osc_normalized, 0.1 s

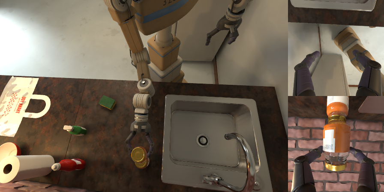R 504 -605 191, 66 -66 -37, 71 71 0, 63, tips 0 -39 145, 0 40 147. L 364 29 285, 0 0 -100, -64 -77 0, 90, tips 0 54 146, 0 -53 147. Camera 564 -534 879, -35 16 -92, 63 77 -10

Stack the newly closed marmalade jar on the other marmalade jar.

[-0.001, 0.001, 0.003, 0.000, 0.000, 0.000, 0.25, 0.000, 0.000, 0.000, 0.000, 0.000, 0.000, -0.001, 0.002, 0.001, 0.000, 0.000, 0.000, -0.43, 0.000, 0.000, 0.000, 0.000, 0.000, 0.000]
